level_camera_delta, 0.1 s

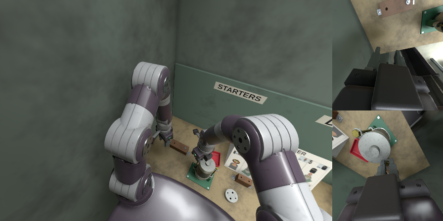R 175 703 276, 1 100 0, -87 0 -48, 12. L -10 706 378, 0 100 -1, 58 0 -81, 42. Base. Camera 927, 0 75 66, 100 0 0

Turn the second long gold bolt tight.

R500500500500500500510 L500500500 B500500500
